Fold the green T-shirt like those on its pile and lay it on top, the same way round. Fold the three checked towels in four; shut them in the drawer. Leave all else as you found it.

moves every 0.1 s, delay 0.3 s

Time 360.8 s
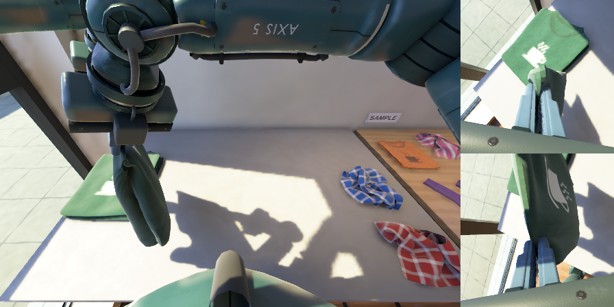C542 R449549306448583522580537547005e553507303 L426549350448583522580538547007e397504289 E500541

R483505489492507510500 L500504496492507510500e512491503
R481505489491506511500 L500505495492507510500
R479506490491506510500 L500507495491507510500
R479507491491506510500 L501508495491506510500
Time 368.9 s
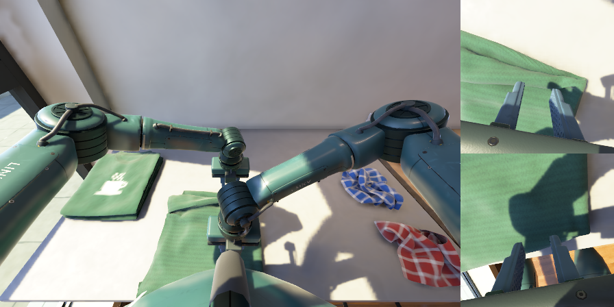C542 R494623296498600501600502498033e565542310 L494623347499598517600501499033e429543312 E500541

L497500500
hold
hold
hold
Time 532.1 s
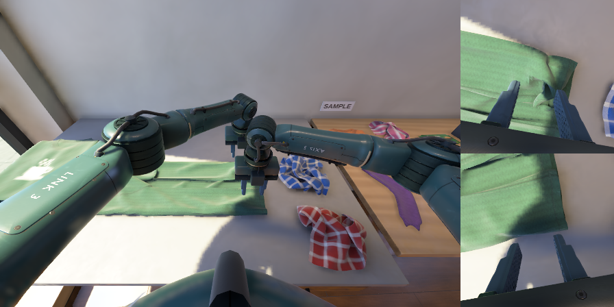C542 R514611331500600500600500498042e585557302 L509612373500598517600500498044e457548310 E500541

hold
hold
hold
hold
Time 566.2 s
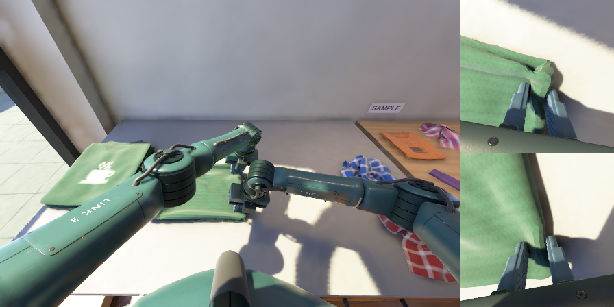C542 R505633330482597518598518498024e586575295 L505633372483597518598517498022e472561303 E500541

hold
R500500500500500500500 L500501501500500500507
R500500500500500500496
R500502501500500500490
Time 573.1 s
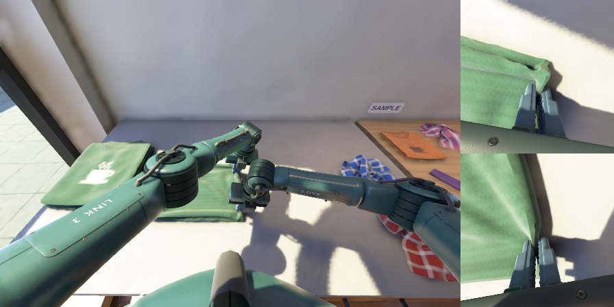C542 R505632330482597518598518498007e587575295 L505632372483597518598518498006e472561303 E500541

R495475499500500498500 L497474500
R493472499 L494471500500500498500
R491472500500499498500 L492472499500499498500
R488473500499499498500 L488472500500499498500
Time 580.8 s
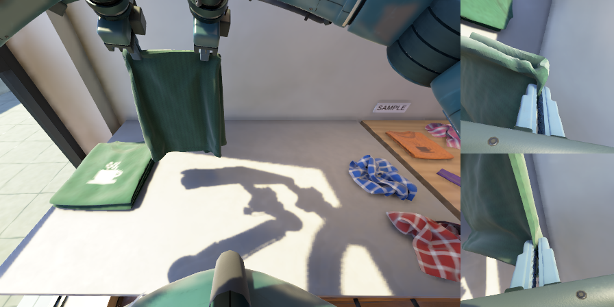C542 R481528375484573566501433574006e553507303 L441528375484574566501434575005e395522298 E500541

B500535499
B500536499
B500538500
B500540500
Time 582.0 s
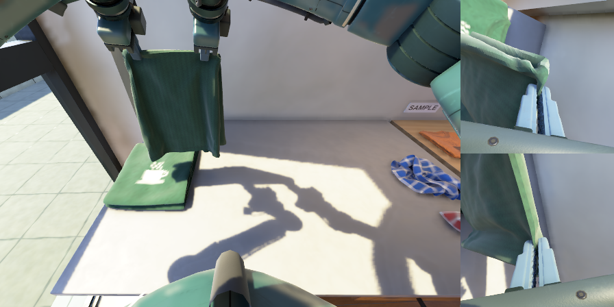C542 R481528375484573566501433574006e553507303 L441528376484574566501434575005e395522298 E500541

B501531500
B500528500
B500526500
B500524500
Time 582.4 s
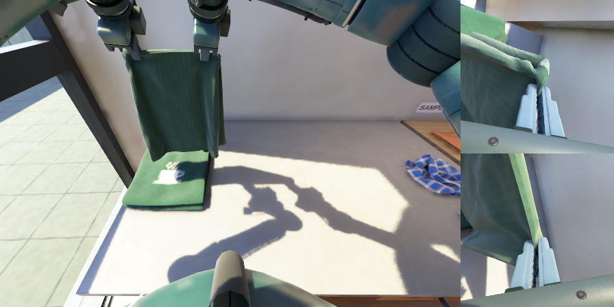C542 R481528375484573566501433574006e553507303 L441528376484574566501433575005e395522298 E500541

B500520500
B500516500
L501499500 B500512500
B500509500
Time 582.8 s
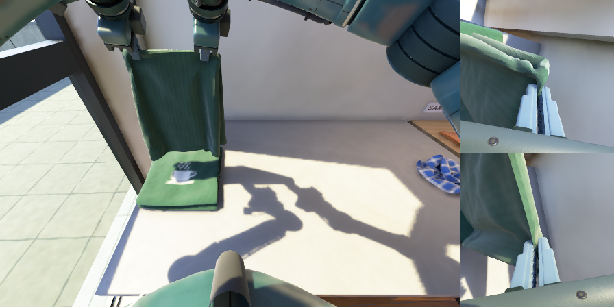C542 R481528375484573566501433574006e554507303 L441528376484574566501434575005e396522298 E500541

hold
hold
hold
hold
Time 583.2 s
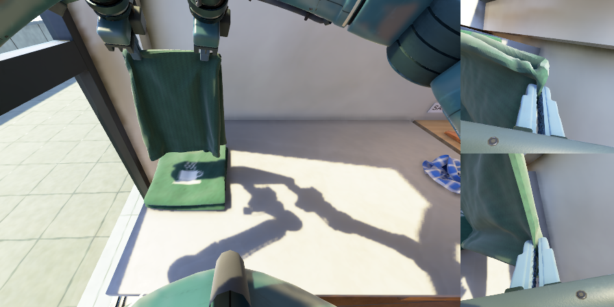C542 R481528375484573566501433574006e555507303 L441528376484574566501434575005e397522298 E500541

hold
hold
hold
hold
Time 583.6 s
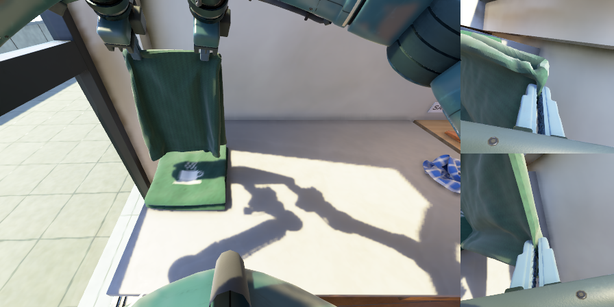C542 R481528375484573566501433574006e555507303 L441528376484574566501434575005e397522298 E500541

hold
hold
hold
R500500507503500500500 L499500507503500500500
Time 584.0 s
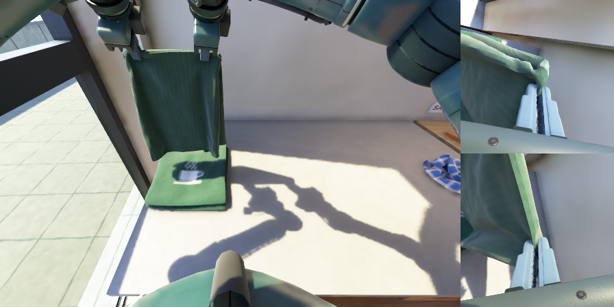C542 R481528375484573566501433574006e555507303 L441528376484574566501434575005e397522298 E500541

R500500515506500500500 L499500514506500500500
R499501524509500500500 L498502523510499500500
R499502529512500500500 L497502529512499500500
R499503532513500500500 L497503532514500500500
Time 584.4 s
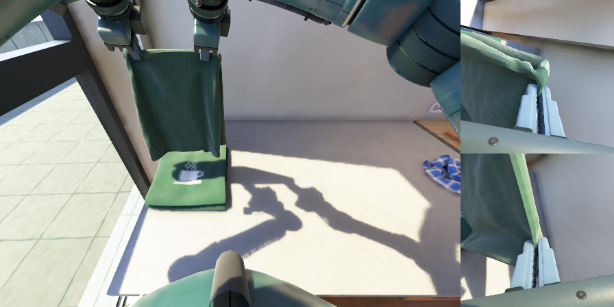C542 R481528376484571568501431572006e554508304 L441528377484572568501432573005e397522298 E500541

R500503532514500500500 L497503532514500500500
R500504531514500500500 L498504532514500500500
R500504531513500500500 L499504531514500500500
R500506531512500500500 L499506530513500501500
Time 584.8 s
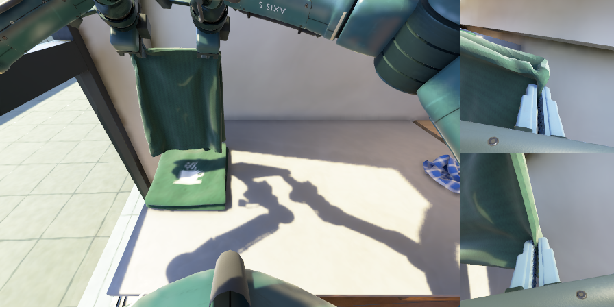C542 R481529387484561577501422562005e553511305 L440528388484561577501422562004e397525299 E500541

R500507531512500500500 L499507530513499501500
R500509530512500501500 L499508530512499500500
R501509529512500501500 L499509529512500500500e508510506
R501509526511500500500 L499509525511500500500
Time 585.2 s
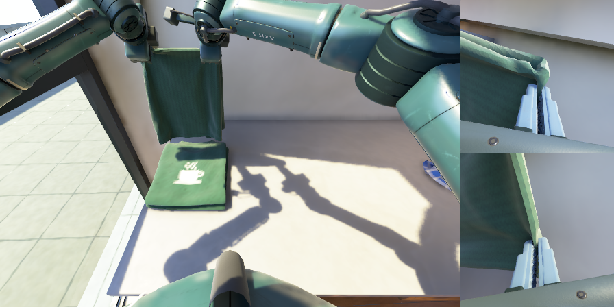C542 R481530400484546587500412547005e550515306 L440531401484546587501412547004e399530301 E500541

R500508522510500500500 L499509521510500500500
R500507516508500500500 L500507516507500500500
R501505511505500500500 L499505512505500501500
R501502506 L500502506
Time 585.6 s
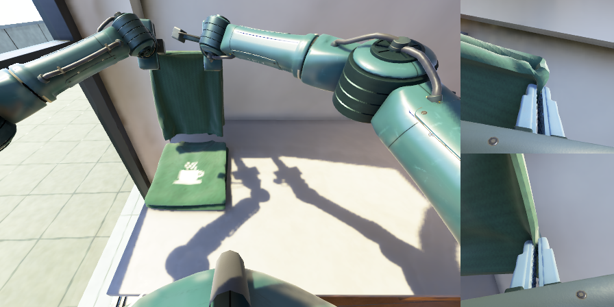C542 R481534412484531594500405532005e545522308 L440534413484531594500405532004e403535304 E500541

R501500502
hold
hold
hold
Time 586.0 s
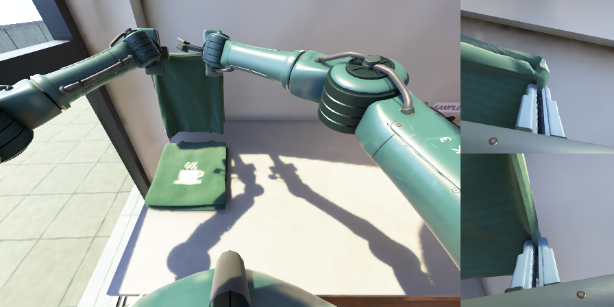C542 R481536417484524596500403525005e541526308 L440537418484524596501403525004e405538305 E500541

hold
R501499500
hold
R501499501
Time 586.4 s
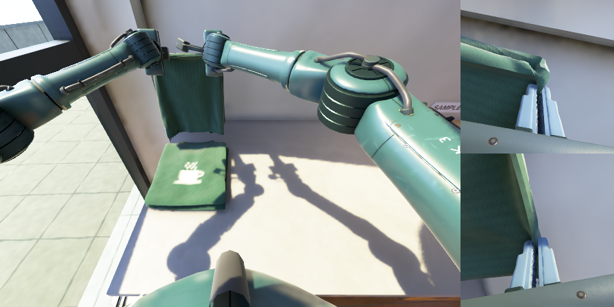C542 R482537417484524596500403525005e541526308 L440537418484524596501403525004e405538305 E500541

hold
hold
hold
hold
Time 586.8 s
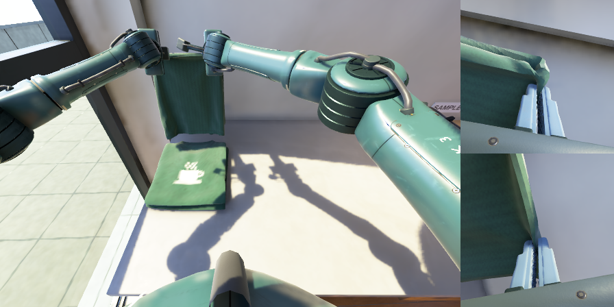C542 R482536418484524596500403525005e541526308 L440537418484524596501403525004e405538305 E500541

hold
hold
hold
hold
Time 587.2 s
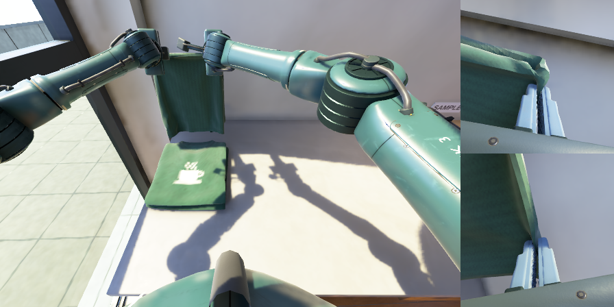C542 R482536418484524596500403525005e541526308 L440537418484524596501403525004e405538305 E500541

hold
hold
hold
hold
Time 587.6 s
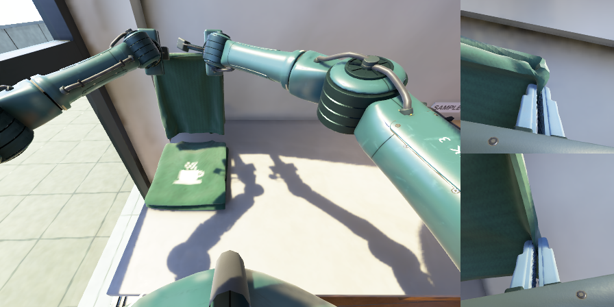C542 R482536418484524596500403525005e541526308 L440537418484524596501403525004e405538305 E500541

hold
hold
hold
hold
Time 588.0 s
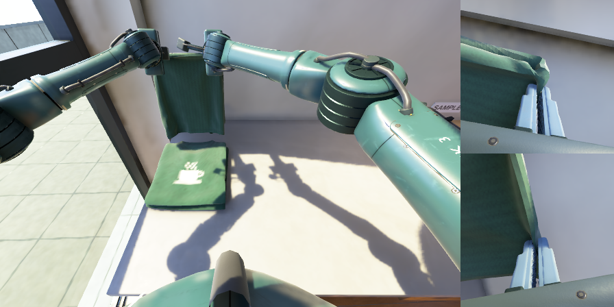C542 R482536418484524596500403525005e541526308 L440537418484524596501403525004e405538305 E500541

hold
hold
hold
hold
hold
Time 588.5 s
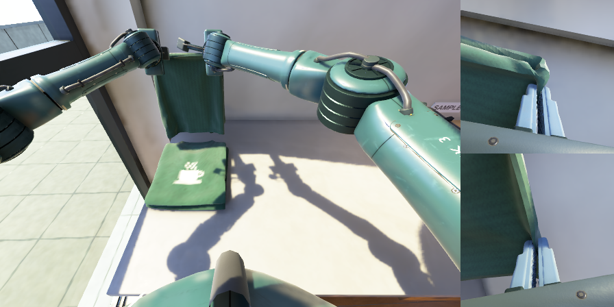C542 R482536418484524596500403525005e541526308 L440537418484524596501403525004e405538305 E500541

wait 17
R500508499 L499507500501499500500
R500517499501501500500 L499516500
R501527499 L500526500
R501531497 L500530498
R501529492499500500500 L500528492499500500500
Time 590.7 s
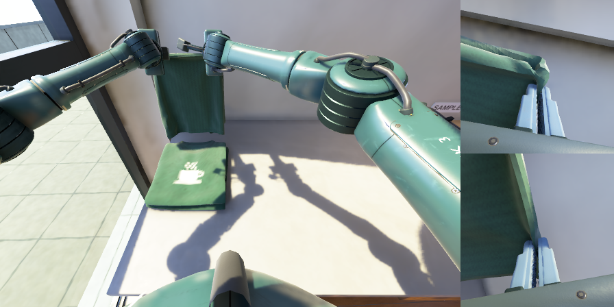C542 R482537417484524596500403525005e541527309 L440537418484524596501403524004e405538306 E500541

R500525486497500500500 L500524486497500499500
R500521477495500500500 L500521477495500499500
R499520470494500500500 L500520471494500500500e482503489
R500519468493500500500 L500520469493500500500e482502488
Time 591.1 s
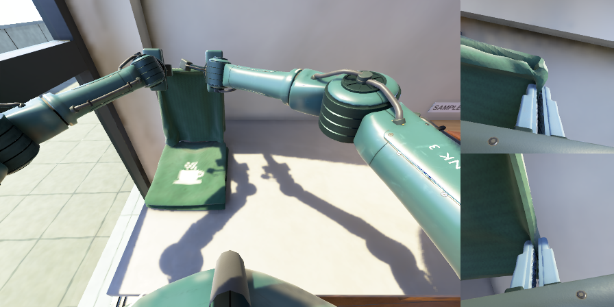C542 R482549416484524596500403524005e544532310 L440549417484524596501403525004e404544304 E500541

R500520469493500500500 L500521470493499500500e484501489
R500522471492500500500e512499500 L500523472493499500500e487504490
R500523472493501500500e511499499 L501523473493500500500
R500521473494501500500 L501522473494500500500
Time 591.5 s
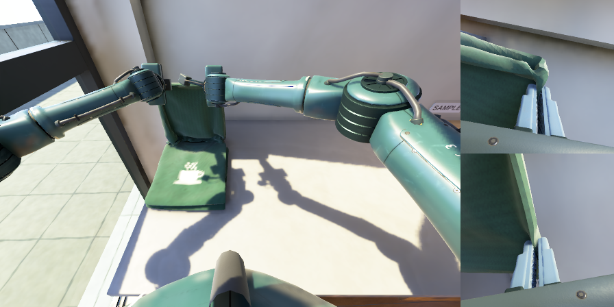C542 R482560403484533593501406533005e554532310 L440560404484533593500406534004e395547299 E500541

R500524473495500500500 L500524473495500500500
R500524474495500500500 L500524474495500500500
R499525474495500500500 L500524474495500500500
R499524474496500500500 L500524474496500500500
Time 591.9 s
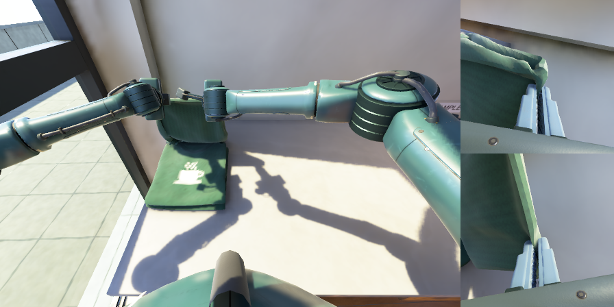C542 R481567393485540590501409541005e557532310 L440567394484541590500409541004e391548296 E500541

R500524474496500500500 L501525475496500500500
R500524475497500500500 L501525476
R500524476498500500500 L500524476498499501500
R500525475 L500525476
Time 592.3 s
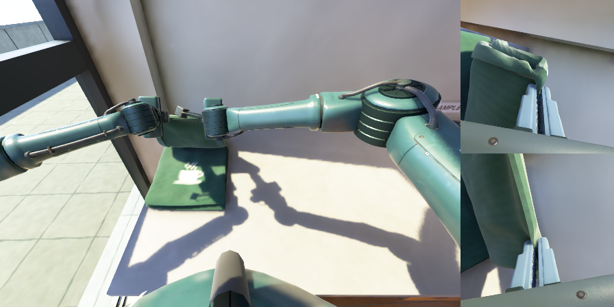C542 R481579381484546587501412547005e560536310 L440579381484547587500412547004e386553291 E500541

R500525476e499510500 L500524476e493506491
R500525476 L500525476
R499524476 L500524476
R499524475 L500525476500500500500
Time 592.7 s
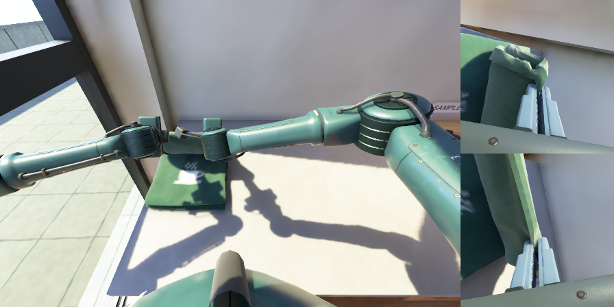C542 R481588372484548586501413549005e561540310 L440588373483548586500413549004e384556288 E500541

R500524475 L500525476
R500523476501500500500e494514499 L501524476501500500500
R499523476e487504500 L500523476
R499522477501500500500e481494501 L500521478501500500500
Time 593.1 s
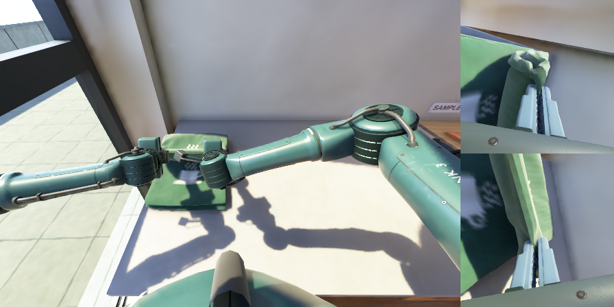C542 R481599360484548586501413549005e560547310 L440599361484548586500413549004e380561283 E500541

R500518480e480491501 L500519481501500500500
R501513486501500500500e484493500 L500514486
R501509490e488494500 L500509490501500501500
R500505495 L500505495
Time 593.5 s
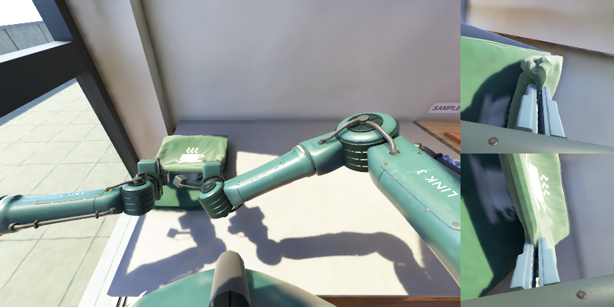C542 R480608352484547587501412548005e556548310 L440608352484547587500412548004e380564280 E500541

L500503498500500500500
R500499500
hold
hold
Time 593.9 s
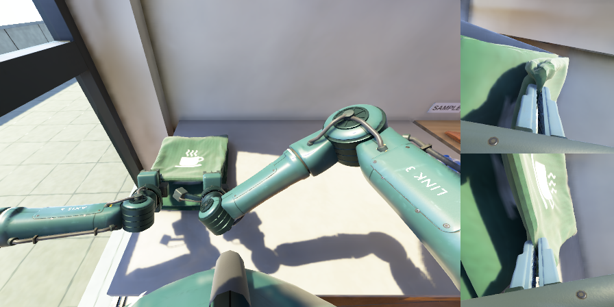C542 R480612347484546588501411546005e551545311 L440612348484546587501411546004e379567278 E500541

hold
hold
R499501499
hold
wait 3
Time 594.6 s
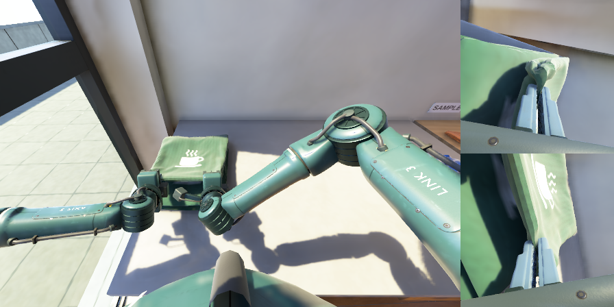C542 R480612347484546587501412547005e551545311 L440612348484546587500411546004e379566278 E500541

R501502497 L500502496
R502505494e495497500 L500505493
R503508489501500500500e490497499 L501508488501500500500
R503509486e487497499 L501511485
R502510484e487498499 L501512484
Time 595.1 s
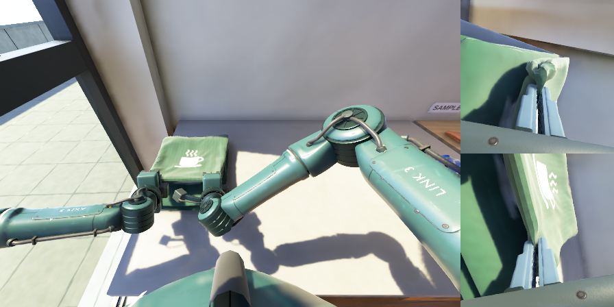C542 R480613346484546587501412547005e551545311 L440613347484546587500411546004e379567278 E500541

R501511484501500499500e484501498 L500511484501500501500
R501509485e486501498 L499509485
R501508487e489503498 L499508486501500500500
R500507490500501500500e493503499 L500506490
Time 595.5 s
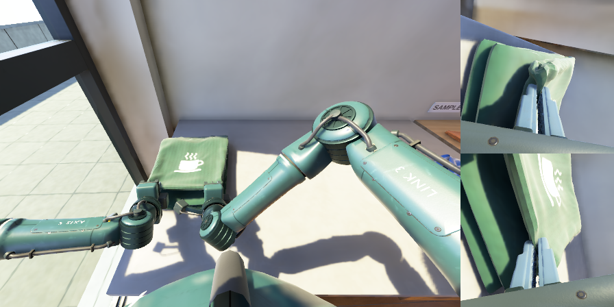C542 R481617340484544588501411545005e544544310 L440617340484544588501411545004e379569276 E500541

R500505493e494502499 L500504493
R500502496 L500503496500500500500
hold
hold
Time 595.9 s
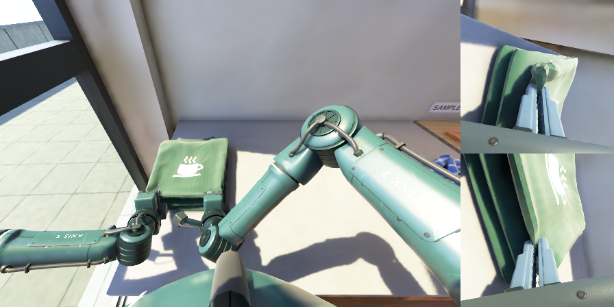C542 R481620335485543589501410544005e540545310 L440620336484543589500410544004e378571274 E500541

hold
R500500500500500500512 L500500500500500500513
hold
hold
hold
